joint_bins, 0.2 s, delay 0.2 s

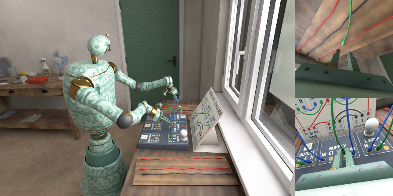R joints 69 19 -95 100 34 -97 -57, 560 -34 92, 83 0 -56, 0 -100 0, 11. L joints 44 32 -22 85 59 -113 84, 595 383 89, 34 23 -91, -56 83 0, 26. Torso joints 314. Base. Camera 623 -1115 717, -17 91 -37, 98 16 -7

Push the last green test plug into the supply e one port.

126 127 126 124 123 132 129 0 122 127 121 119 107 155 124 124 128 128 128 128
